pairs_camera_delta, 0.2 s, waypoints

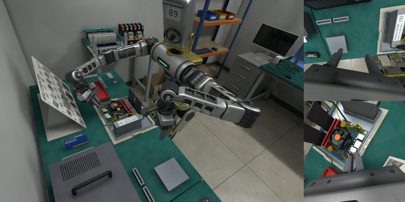R -303 23 975, 44 70 56, -28 70 -65, 8. L 33 125 726, -13 75 65, -21 -66 72, 69. Base. Camera 777, 13 -75 -64

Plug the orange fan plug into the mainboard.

R: position x=+15 y=-23 z=+16 rotation rx=-1.5 ry=-23.9 rz=-18.0 grip=-8 | L: position x=+0 y=+0 z=+1 rotation rx=+0.3 ry=+0.4 rz=-0.1 | base forward=+0 left=+0 turn_left=+0.0
